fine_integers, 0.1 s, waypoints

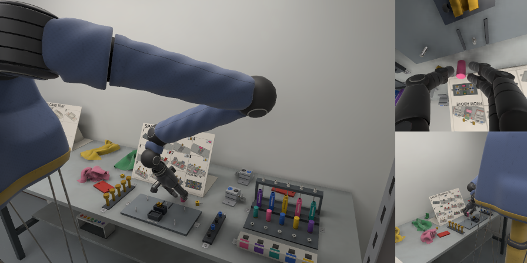R 553 -292 845, 44 -20 -87, 40 92 -1, 30, tips 0 -27 176, 15 26 178, -15 25 178. Base. Camera -276 -783 1543, 83 40 -38, 42 -91 -3
55331,-29230,84490,5352,25880,-1542,2985,0,-2690,17650,1517,2554,17843,-1517,2538,17781,0,0,0

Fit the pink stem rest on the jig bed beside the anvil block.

55309,-29167,84546,5293,25892,-1328,2983,0,-2695,17648,1517,2560,17838,-1517,2486,17773,-79,4,-1
